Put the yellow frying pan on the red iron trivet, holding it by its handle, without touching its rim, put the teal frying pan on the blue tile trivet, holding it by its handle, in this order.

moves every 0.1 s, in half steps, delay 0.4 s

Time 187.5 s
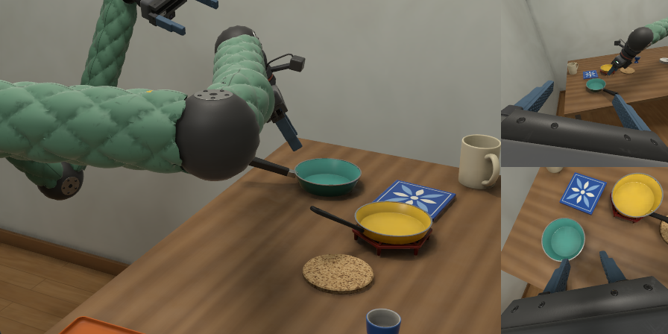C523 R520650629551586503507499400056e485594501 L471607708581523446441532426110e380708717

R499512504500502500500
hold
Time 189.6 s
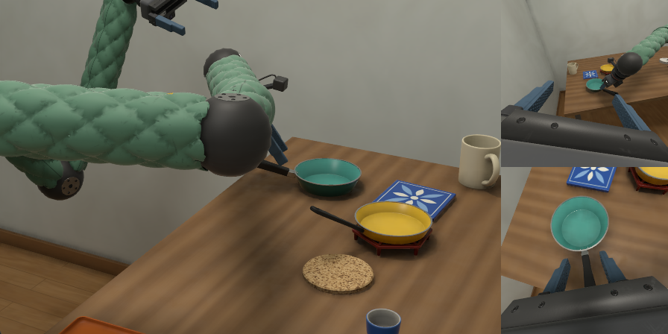C523 R517667645554584497496499400056e489604521 L471607708581523446441532426110e380708717

hold
hold
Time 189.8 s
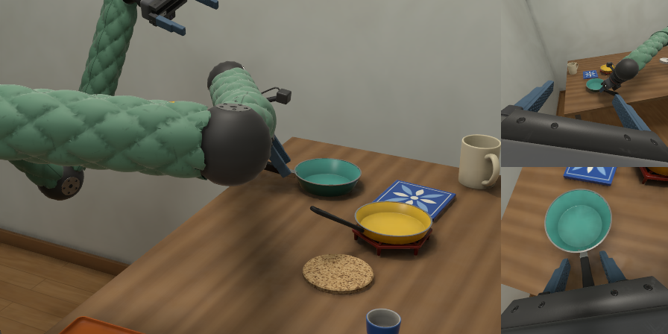C523 R518671645554584497496499400056e488607521 L472607708581523446441532426110e379708717

R499496498502500500460
R499496498500500500460
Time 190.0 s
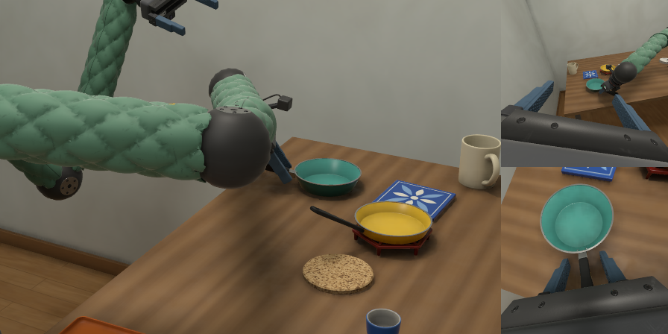C523 R519676644554584497496499400056e488608521 L471607708581523446441532426110e379708717

R499496498500500500460
R498496500500500498460
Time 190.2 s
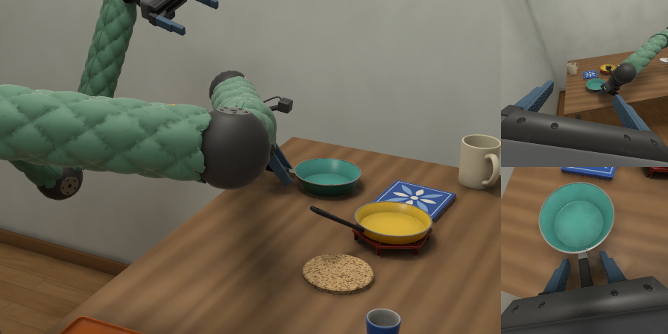C523 R519676644554584497496499400056e488608521 L471607708581523446441532426110e379707717

R499498498500500500472
R499498498500500500500
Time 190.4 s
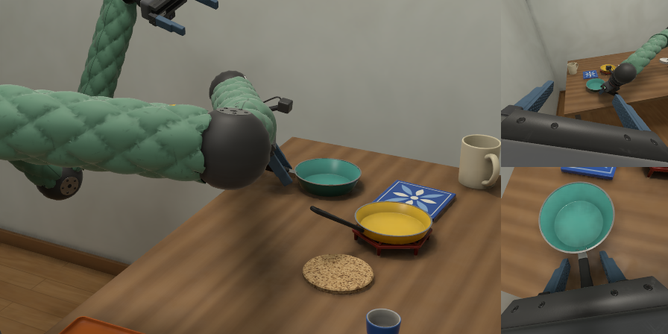C523 R519676644554584498496500400056e488608521 L471607708581523446441532426110e379708717

hold
R499492498
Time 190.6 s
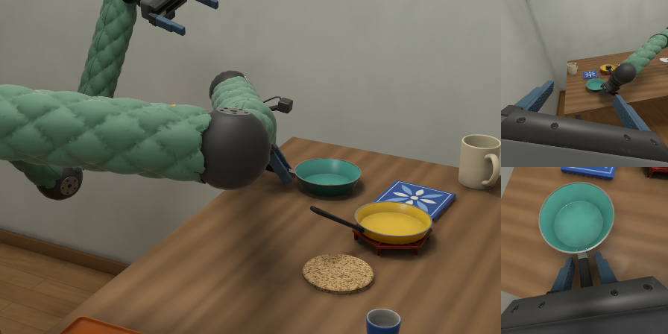C523 R519676644554584498496499400028e488608521 L471607708581523446441532426110e379707717

R499482498
R499464498
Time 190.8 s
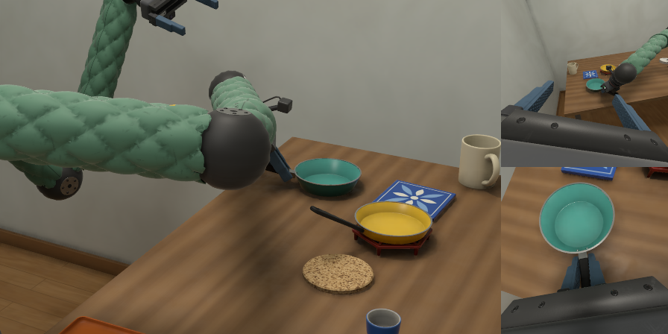C523 R519676645555584498496500400016e488608521 L471607708581523446441532426110e379707717

R499446498
R499444498
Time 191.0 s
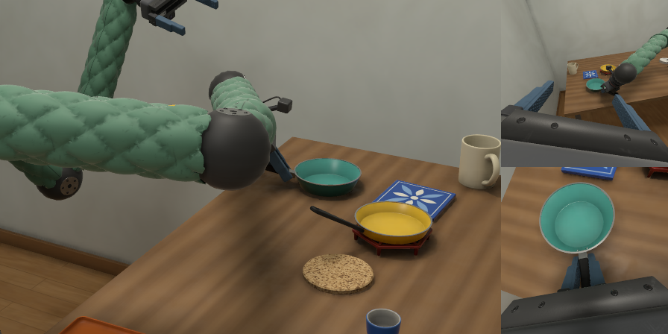C523 R519676645555584498496500400016e488608521 L471607708581523446441532426110e379707717

R499454498
R498472500
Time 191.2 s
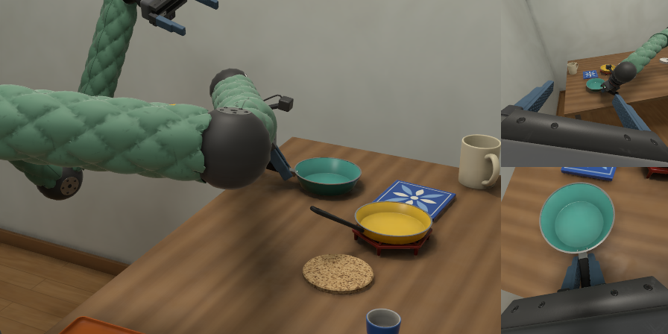C523 R519675644554584498496500400016e488608521 L472607708581523446441532426110e379708717

hold
hold
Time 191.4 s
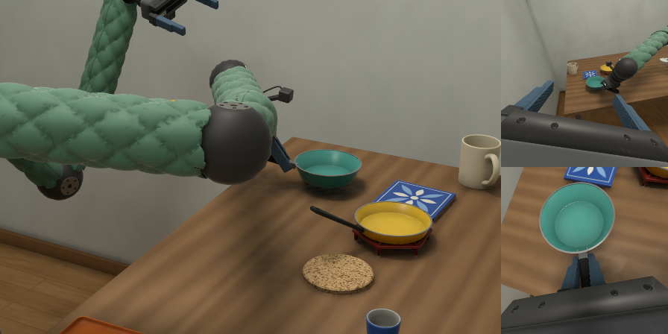C523 R519671644554584498496500400016e488606521 L472607708581523446441532426110e379707717

hold
R506492493e500500500
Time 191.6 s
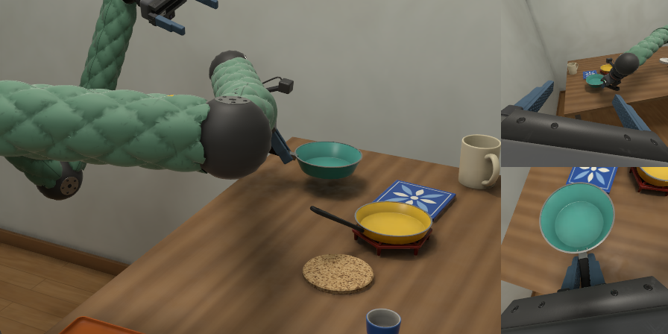C523 R519665644554584498496500400016e488603520 L471607708581523446441532426110e379707717

R517488488e499496494
R538484478e498496489
R556484472e498496483
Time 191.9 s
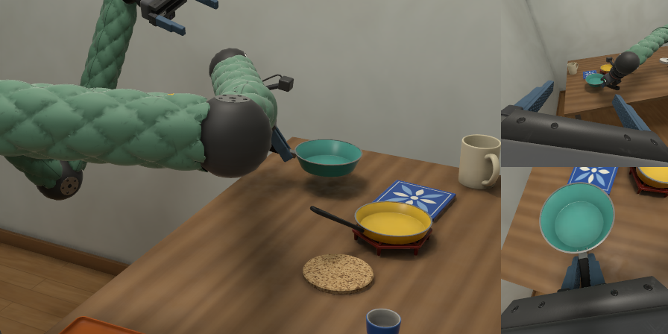C523 R519665645554584498496500400016e489603521 L472607708581523446441532426110e379707717

R577482461e497494479
R589484455501500496500e496496474
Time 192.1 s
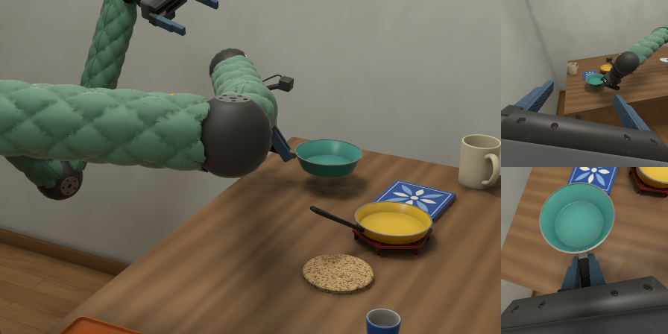C523 R519665644554584498496500400016e488603520 L472607708581523446441532426110e379707717

R598486449
R596496451
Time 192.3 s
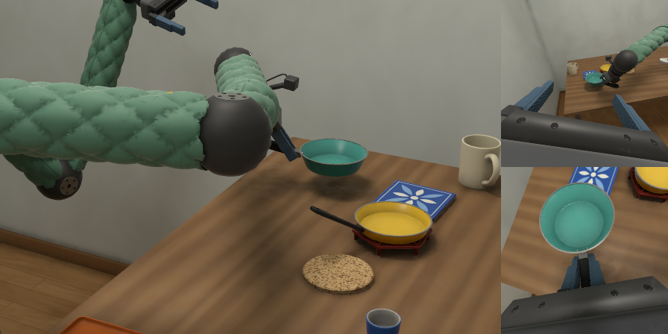C523 R521664643554584498496500400016e488602519 L471607708581523446441532426110e379707717

R591506454
R577514463
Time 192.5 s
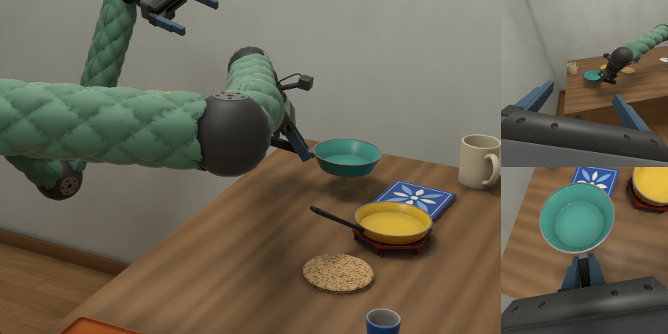C523 R530663639554584498496499400016e488601516 L471607708581523446441532426110e379708717

R558524471
R540532477
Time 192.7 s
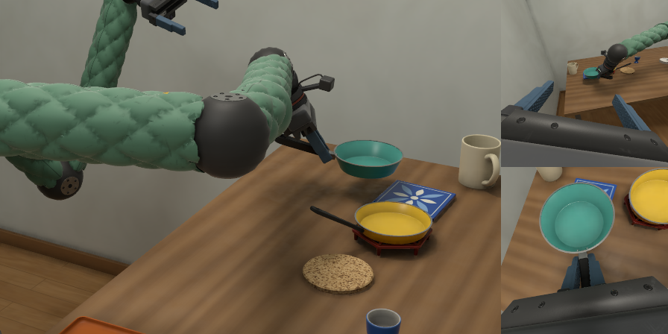C523 R541662634554584498497500400016e487600512 L472607708581523446441532426110e379707717

R524536485
R510532492e503520515
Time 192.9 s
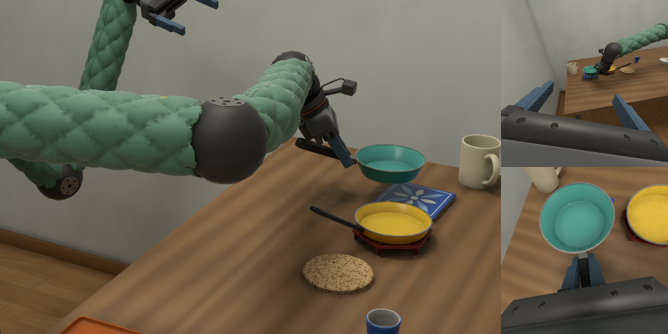C523 R551663630554584498496500400016e487601510 L471607708581523446441532426110e379708717

R500520498
R498510500
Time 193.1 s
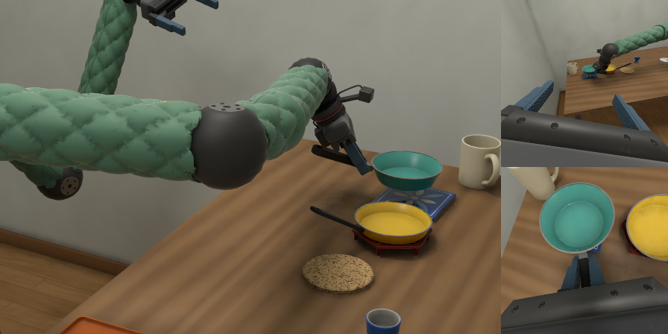C523 R557665627554584498496500400016e487602509 L472607708581523446441532426110e379708717

hold
hold
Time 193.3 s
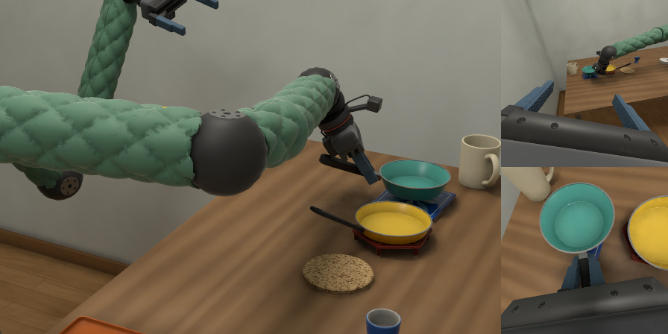C523 R561670625554584498496500400016e486605509 L472607708581523446441532426110e379708717

hold
hold
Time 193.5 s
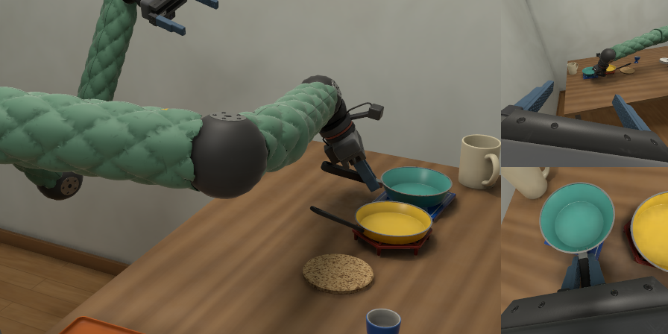C523 R561673625555584498496500400016e486605509 L472607708581523446441532426110e379707717

hold
R499498498500500500540
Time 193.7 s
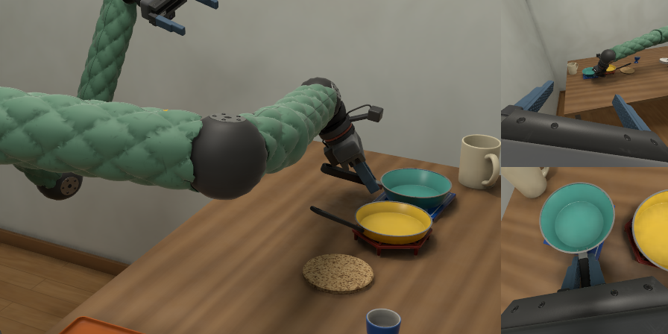C523 R561673625555584498496500400016e486606509 L471607708581523446441532426110e379708717

hold
hold
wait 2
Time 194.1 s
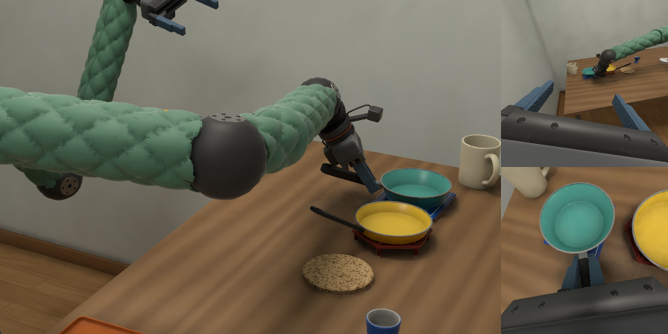C523 R561673625555584498496500400016e486606509 L471607708581523446441532426110e379708717

hold
R496492499
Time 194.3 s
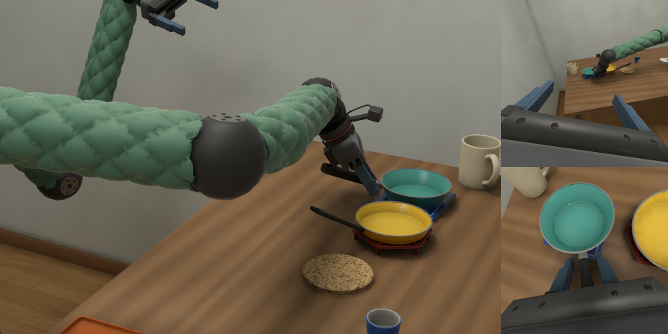C523 R561673625555584498496500400052e486606509 L471607708581523446441532426110e379708717

R494482499
R488460497
R482436498
R474414496
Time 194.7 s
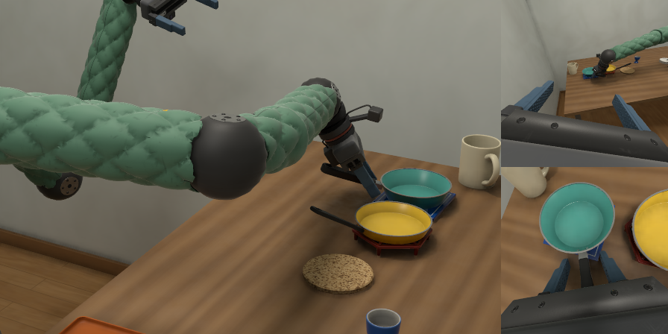C523 R561673625555584498496500400056e486606509 L471607708581523446441532426110e379708717

R466404494e499458494 Le503500497
R455404489e497458487
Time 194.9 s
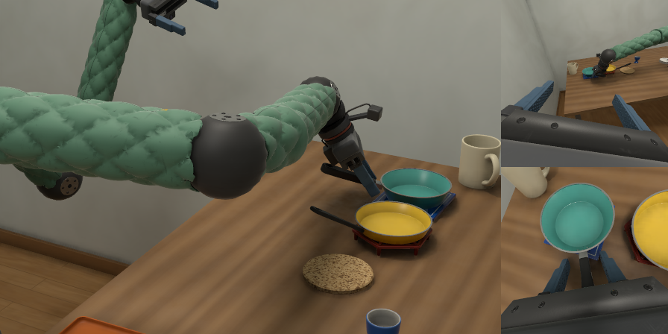C523 R561672625555584498496500400056e486605509 L472607708581523446441532426110e379708717

R440410484e493458478
R434432476 Le502502500
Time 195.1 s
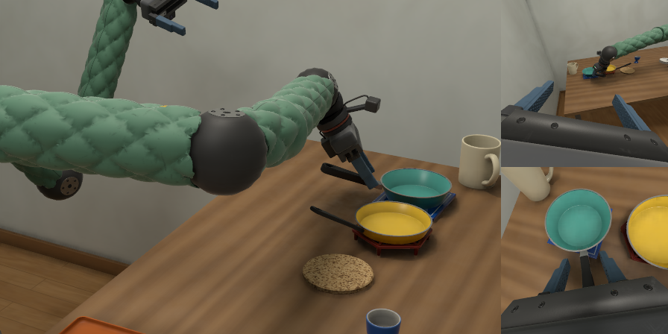C523 R559666625555584498496500400056e486603508 L472607708581523446441532426110e379708717

R435454472
R444466476
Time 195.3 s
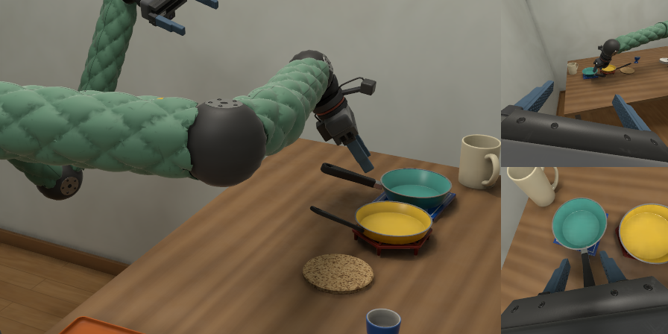C523 R556657624555583498496500400056e486598506 L471607708581523446441532426110e379708717

R461486481
R480492491
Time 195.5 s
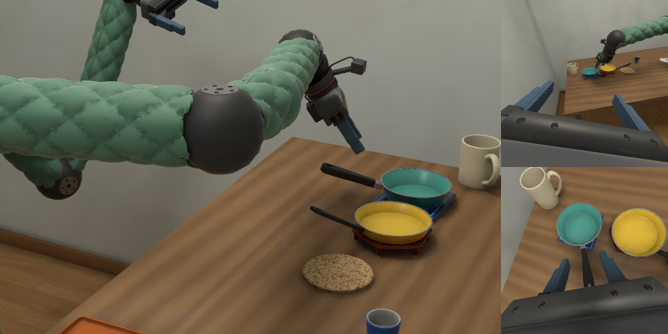C523 R550647623555583498496500400056e485593503 L471607708581523446441532426110e379707717

R491496496
hold
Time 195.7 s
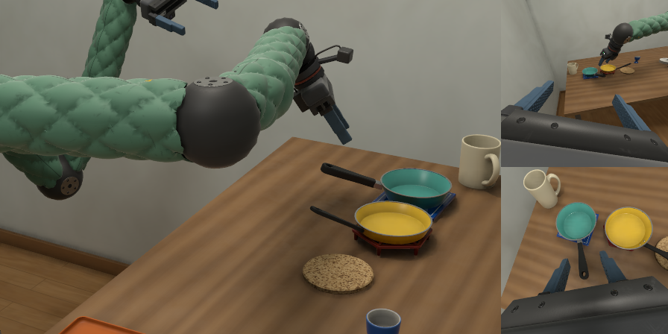C523 R543642621555583498496500400056e484589499 L471607708581523446441532426110e379707717

hold
hold
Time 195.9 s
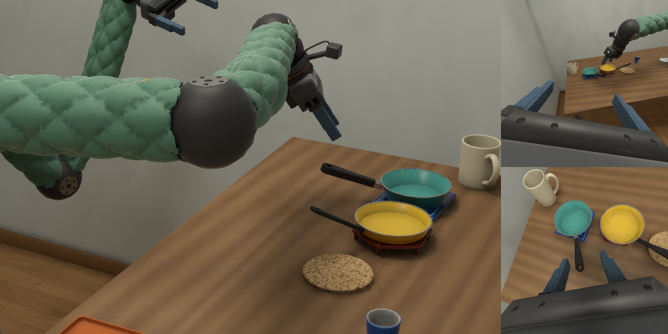C523 R539641619555583498496500400056e483589496 L471607708581523446441532426110e379708717

hold
hold
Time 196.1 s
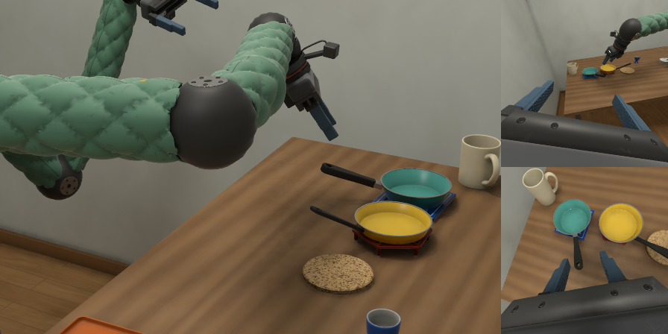C523 R538640618555584498496500400056e483589496 L472607708581523446441532426110e379707717

hold
hold
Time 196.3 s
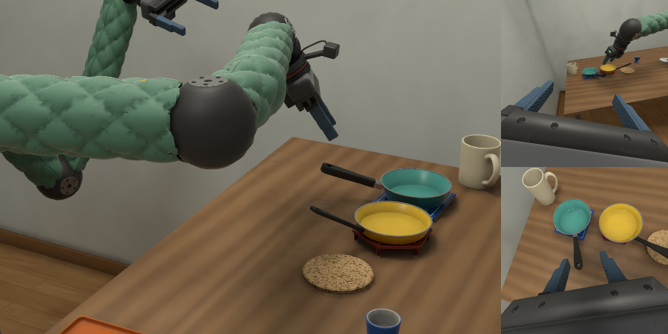C523 R538640618555584498496500400056e483589496 L472607708581523446441532426110e379707717

hold
hold
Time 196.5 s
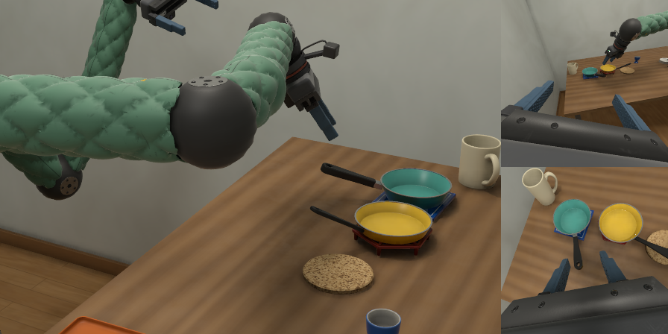C523 R538640618555584498496500400056e483589496 L471607708581523446441532426110e379707717

hold
hold
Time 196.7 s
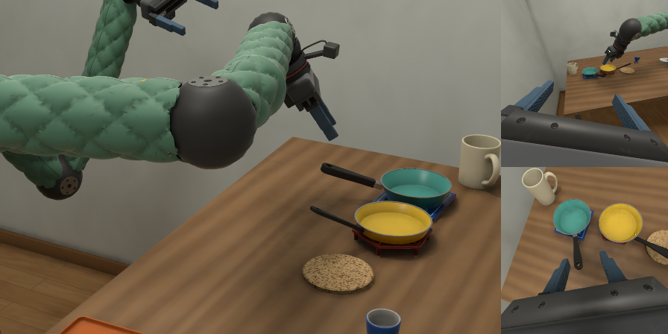C523 R538640618555584498496500400056e483589496 L471607708581523446441532426110e379707717

hold
hold
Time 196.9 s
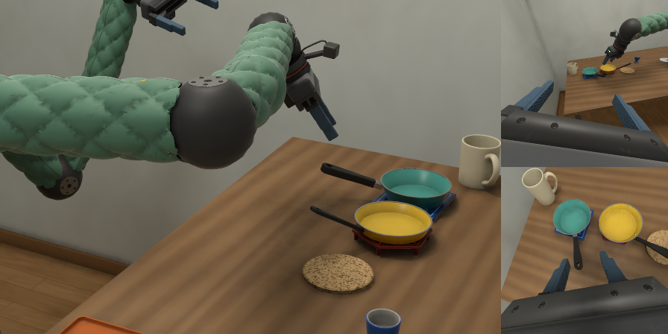C523 R538640618555584498496500400056e483589496 L472607708581523446441532426110e379707717

done
